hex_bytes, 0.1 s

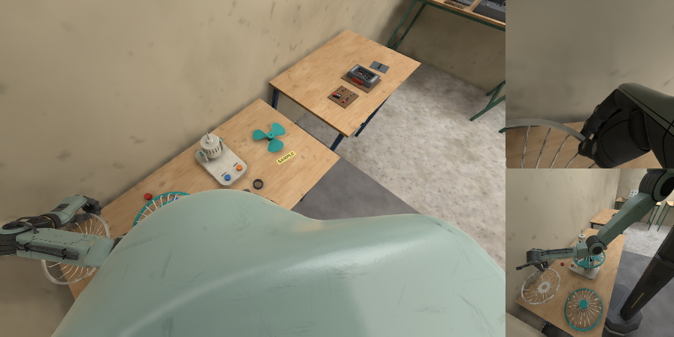R -669 776 194, 0 100 0, -3 0 100, 0, tips 21 49 148, 28 67 150, 5 64 149, -16 58 144. Base. Camera 915, 0 89 46, 100 0 0

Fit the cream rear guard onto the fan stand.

7C280C7277FD83B804FFF800800800800800800800800800800800800800800800
